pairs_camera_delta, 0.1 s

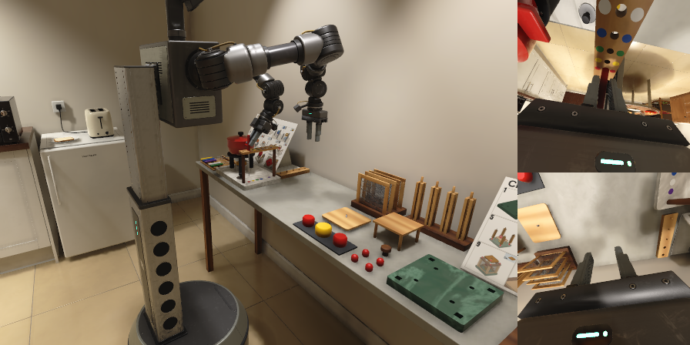R 239 -152 1373, 1 94 33, -57 -27 78, 40. L -40 -140 1492, -53 85 0, 48 30 -82, 17. Base. Camera 587, 0 -94 -33

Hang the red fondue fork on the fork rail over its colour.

R: position x=+0 y=+0 z=+0 | L: position x=+0 y=+1 z=+0 rotation rx=+0.0 ry=+0.0 rz=-0.1 grip=+10 | base forward=+0 left=+0 turn_left=+0.0
